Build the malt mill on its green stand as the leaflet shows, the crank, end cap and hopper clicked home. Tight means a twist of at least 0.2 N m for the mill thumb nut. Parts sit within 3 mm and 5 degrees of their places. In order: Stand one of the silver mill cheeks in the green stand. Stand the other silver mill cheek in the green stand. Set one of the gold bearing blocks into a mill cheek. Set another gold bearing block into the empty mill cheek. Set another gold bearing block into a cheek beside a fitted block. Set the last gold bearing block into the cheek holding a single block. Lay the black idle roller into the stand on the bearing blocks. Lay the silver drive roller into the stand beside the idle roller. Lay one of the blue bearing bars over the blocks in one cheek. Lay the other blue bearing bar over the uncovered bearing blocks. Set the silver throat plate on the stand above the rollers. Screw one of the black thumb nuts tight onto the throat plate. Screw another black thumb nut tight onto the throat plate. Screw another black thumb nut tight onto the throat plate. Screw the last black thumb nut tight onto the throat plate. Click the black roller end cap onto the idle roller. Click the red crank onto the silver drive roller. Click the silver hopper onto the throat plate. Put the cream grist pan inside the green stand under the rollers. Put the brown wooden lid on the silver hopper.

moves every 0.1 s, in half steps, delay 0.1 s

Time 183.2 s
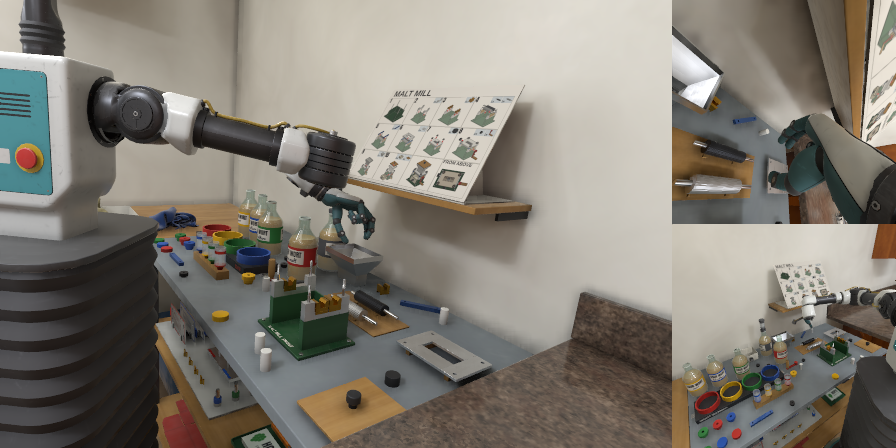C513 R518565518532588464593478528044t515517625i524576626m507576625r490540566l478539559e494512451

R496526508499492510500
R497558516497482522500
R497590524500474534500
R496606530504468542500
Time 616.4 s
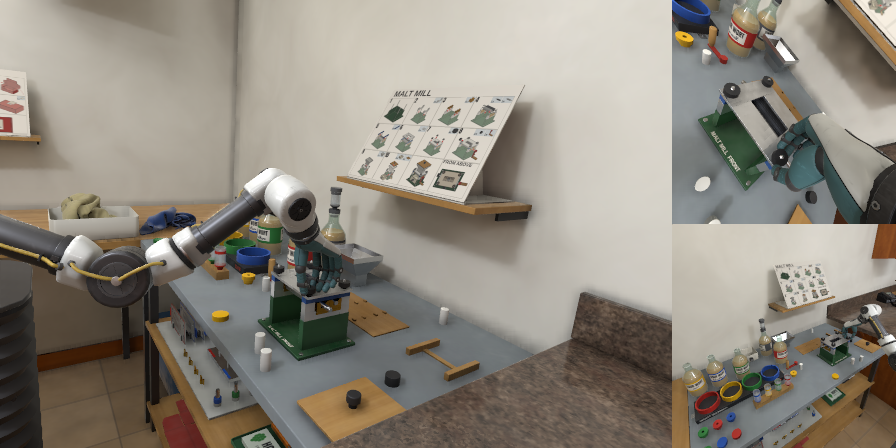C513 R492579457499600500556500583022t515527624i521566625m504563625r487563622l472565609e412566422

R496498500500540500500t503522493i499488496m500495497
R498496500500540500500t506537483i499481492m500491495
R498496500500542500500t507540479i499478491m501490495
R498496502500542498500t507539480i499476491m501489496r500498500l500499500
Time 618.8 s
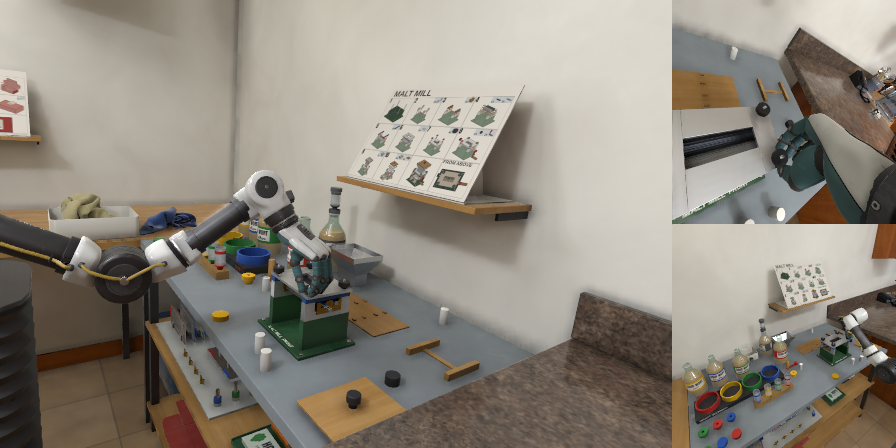C513 R492579457500600500597500476013t507533622i523562625m503559624r487558622l472559609e403572441

hold
Ri497476489m501491496
R498496502500500500500
hold
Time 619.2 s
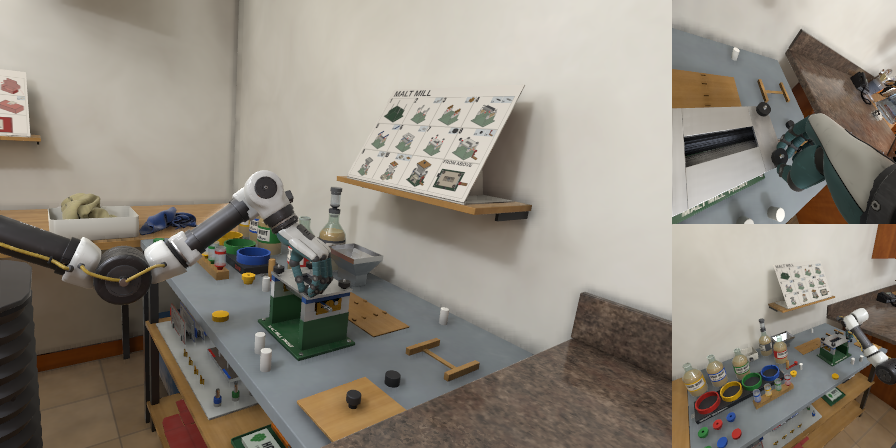C513 R492579456500600500598500480012t512533623i515563624m504556623r487558622l472559609e403573440

R498496506t518539478i505479492m500496498
Rt516538479i504478492m500499500
Ri504477491m500501501
R503496512t514536480i501475490m501498499
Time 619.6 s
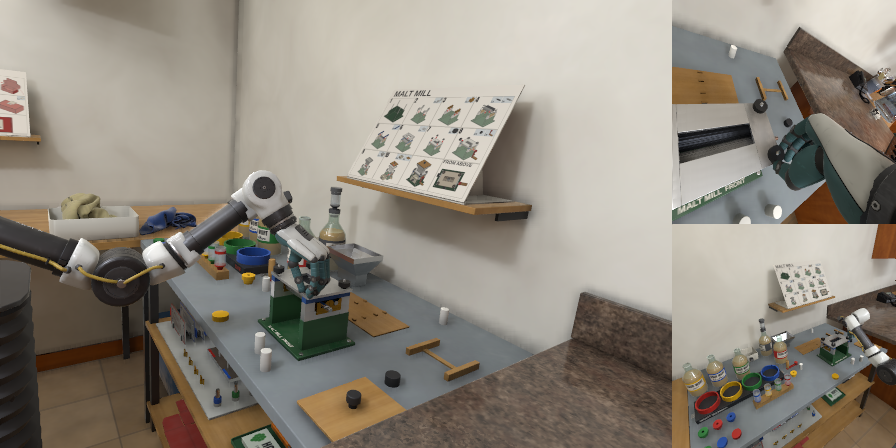C513 R491579455500600500598500480009t516534623i518564625m504553622r487558622l472559609e403573439

hold
hold
Rt513536480i505477491
hold
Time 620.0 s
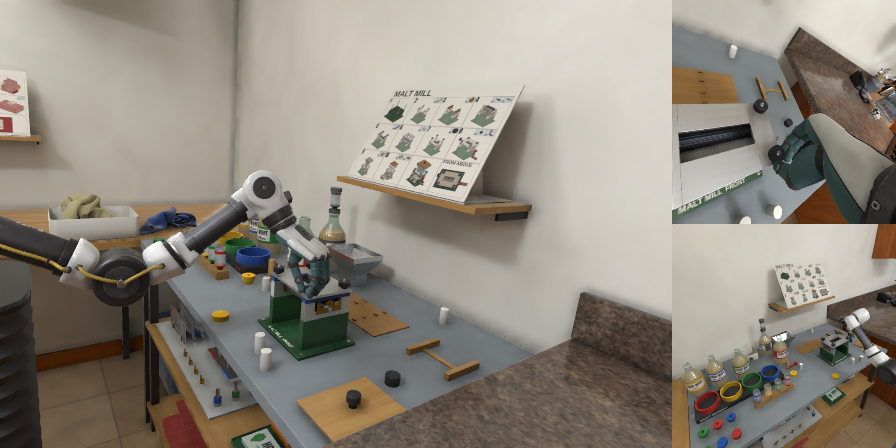C513 R491579455500600500598500480009t515534623i516564625m504552621r487558622l472559609e403573439

Rt509523491i503485496m500499500
R505496516502496500500t501504499i498496499m500501500
R505496518502494500500t499498500i496501500m500503501r500502500l500502500
R503496514500492500500t501497500i497503500m500505501r500504500l500504500
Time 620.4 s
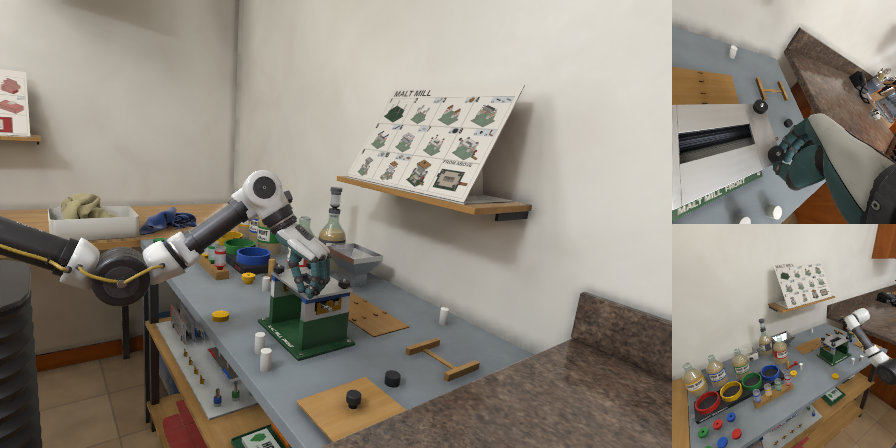C513 R492579455500600500598500481012t513531623i517565625m505551621r487558622l472560609e403573439

Rt502493500i498508500m500511502r500512500l501509500
R499496512502494500500t502490501i501510500m500520504r500513500l500513500
R499496512502486500500t502489501i503505500m500522504l500510500
R498494506500466500500t501494501i503500500m500520503l500507500
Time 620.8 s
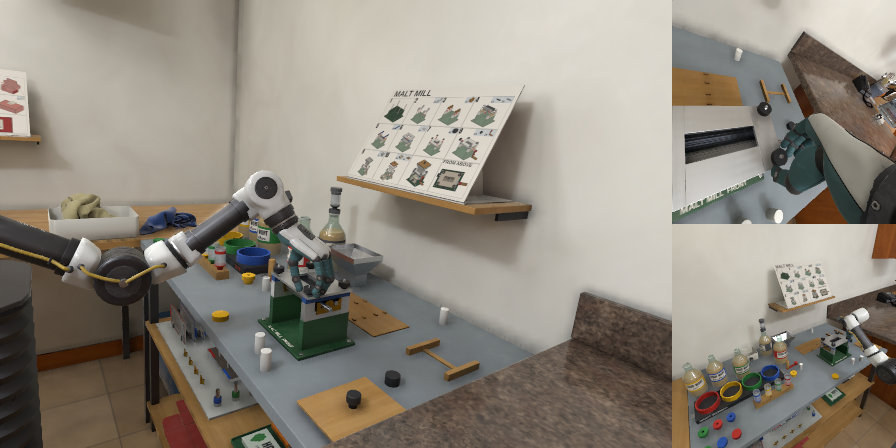C513 R492579457500600500599500484031t515523624i516574625m504565623r487570622l473570610e403573440

R498494500500446500500t500499500m500507501
R496494498500432500500i502499500m500499501
R496496500500428500500t499502500i502500500m500495500
R496494502500424500500i502500500
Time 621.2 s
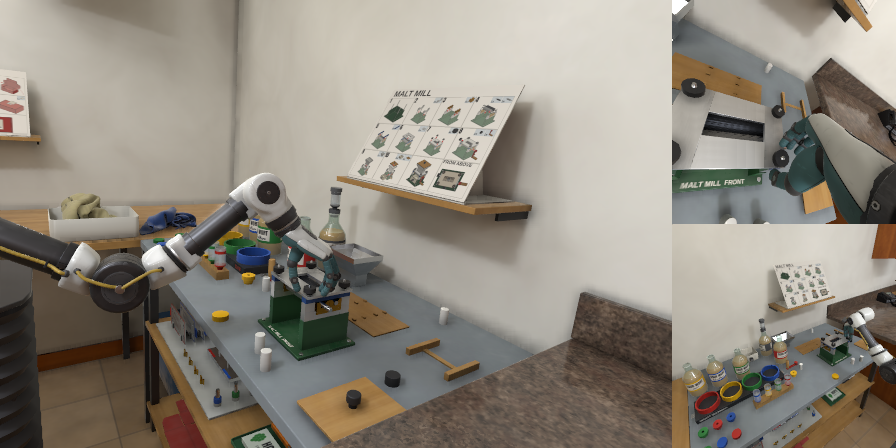C513 R492579457500600500598500521039t515520624i520572625m504575625r487573622l473575610e405574434

R496496502500424500500
R496494500502424500500
R496496500502434500500
R496494500502462500500
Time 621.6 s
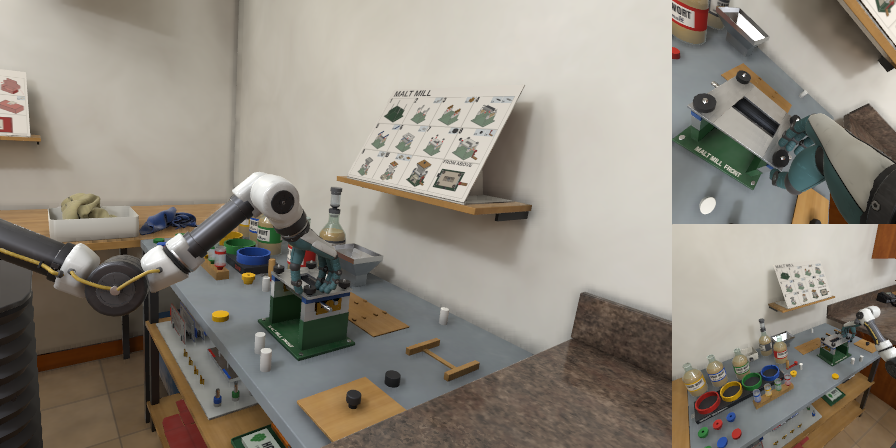C513 R492579457500600499572501570037t515521624i521572626m504573625r487573622l473575610e409570424

R496496500502486500500
hold
hold
Rt500503500i500496500m500497500r500496500l500498500
R496496498498502500500t500504500i500495500m500495500r500495500l500496500
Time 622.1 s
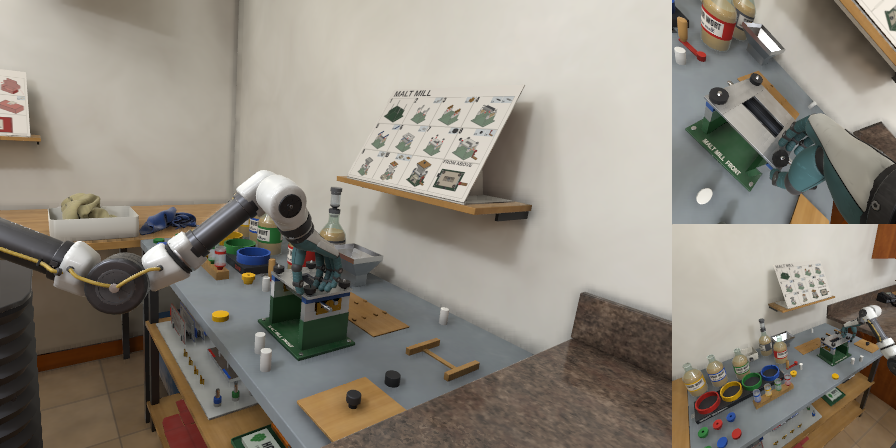C513 R492579457500600500567500574037t515521624i521572626m504573625r487573622l473575610e410570423

R496496498498504498500t500504500i500495500r500495500
R496496500500506498500t500504500i500494500m500495500r500495500l500496500
R498496500500516500500t500504500i500494500m500495500r500495500l500496500
R498496500500526500500t500504500i500494500m500495500r500495500l500496500
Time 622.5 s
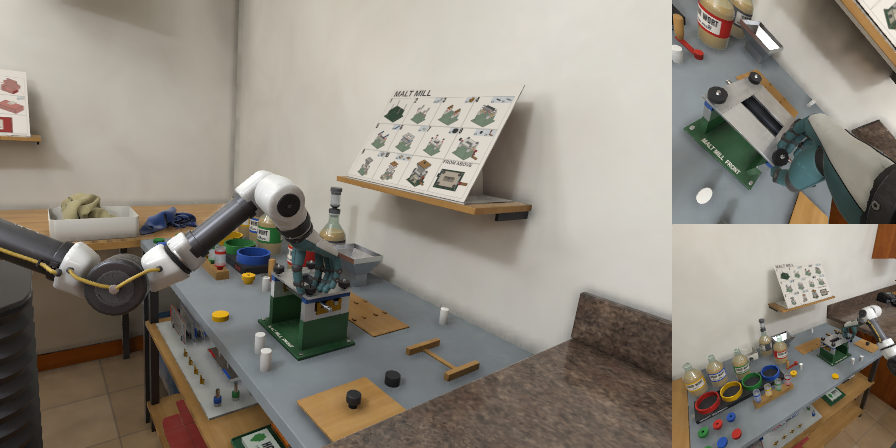C513 R492579457500600500570500572025t515526624i521566626m504567625r487566622l473570610e409571424

R496496500500536500500t500504500i500499500m500495500r500495500l500495500
R496496500500538500500t500499500m500495500r500495500l500495500
R498496500500540500500t501508498i500493498m500498499r500495500l500492500
R498496500500542500500t503523492i499484495m500494497
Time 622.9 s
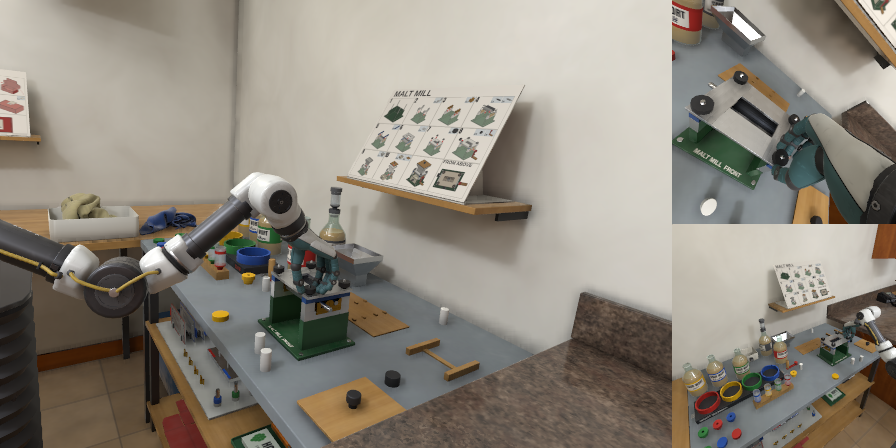C513 R492579457500600500584500554022t514527625i521565626m504564626r487560622l473564610e407573427

R496496500498542500500t504534486i499479492m500491495
R496496498498540500500t504530488i498482493
R498496498498540498500t506532487i498480493m501490496r500499500
R500496498500542498500t508534484i497478491m501489495
